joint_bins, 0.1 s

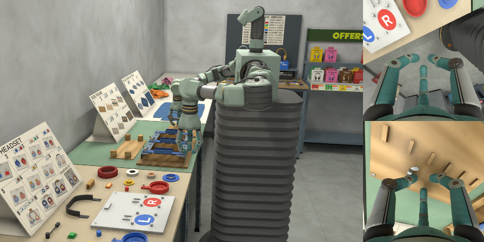R joints 41 67 -57 95 -137 94 95, 419 -454 26, -1 0 -100, 14 99 0, 30, tips 0 -23 147, 20 11 146, -20 12 146. L joints 105 87 -110 130 -125 103 -78, 315 410 188, 0 0 -100, 0 -100 0, 21, tips 0 19 146, 16 -9 147, -16 -9 147. Torso joints 433. Base. Camera 276 1729 702, 5 -96 -29, -100 -6 1

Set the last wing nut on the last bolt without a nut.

127 129 128 127 129 127 127 54 128 128 128 128 128 128 128 128 128 128 128 128 128 128 128 128 38 128 128 128 128 128 128 128 128 128 128 128 128 128
